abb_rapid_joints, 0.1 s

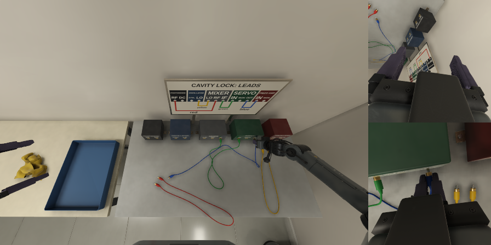R joints 23 69 -58 85 -28 -17 86, 470 -495 55, 44 0 -90, 1 -100 0, 13. L joints 87 129 -56 142 -67 31 -131, 276 430 509, 54 -28 -79, 82 40 42, 94. Torso joints 640. Base. Head 0 64. Camera 221 0 872, 44 0 -90, 0 -100 0
T_ROB_R: MoveAbsJ [23.4,68.6,-58.2,84.9,-27.8,-17.0,86.0], vmax, fine, tool0;
T_ROB_R: g_MoveTo 12.6;
T_ROB_L: MoveAbsJ [87.5,129.4,-56.4,142.0,-66.9,31.3,-130.9], vmax, fine, tool0;
T_ROB_L: g_MoveTo 94.0;
Set_torso [639.8];
Set_base [0.0,0.0,0.0];
Set_head [0.0,64.1];

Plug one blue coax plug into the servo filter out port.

T_ROB_R: MoveAbsJ [24.3,67.6,-57.7,83.7,-27.5,-16.8,85.1], vmax, fine, tool0;
T_ROB_R: g_MoveTo 0.0;
T_ROB_L: MoveAbsJ [87.4,129.1,-56.4,141.9,-66.8,31.1,-130.8], vmax, fine, tool0;
Set_head [0.1,64.1];
